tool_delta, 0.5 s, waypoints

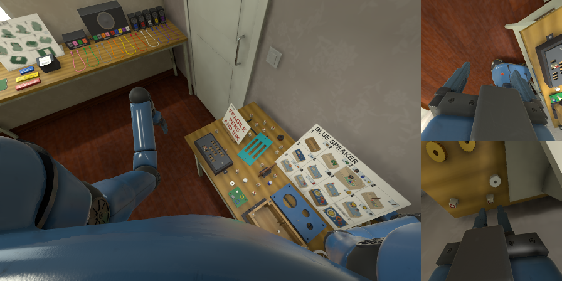R 745 822 69, 23 96 15, -46 -2 89, 26. L -278 699 480, 0 100 0, 98 0 -17, 94. Base. Camera 1642, 0 86 51, 100 0 0

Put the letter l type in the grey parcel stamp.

R507501530500501500497 L500500500 B500500500
